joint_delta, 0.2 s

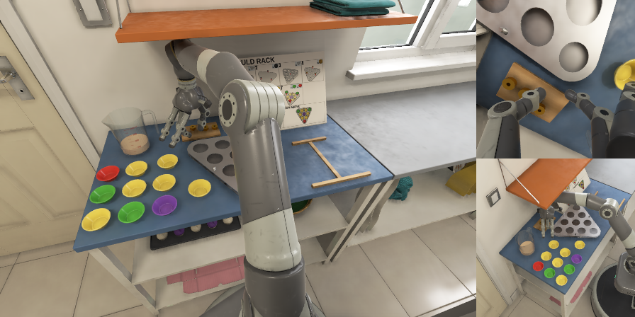R joints 24 38 28 62 -48 102 -140, 700 -102 817, -1 1 -100, -30 95 1, 35, tips 0 -31 176, 30 123 159, 0 28 178, -30 123 158. Torso joints 424. Base. Head -31 42. Camera 12 113 1300, 63 -38 -67, -52 -86 0

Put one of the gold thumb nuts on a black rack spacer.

R483538490434481532472499t500499500i500502498m500500500r500502498 E500500
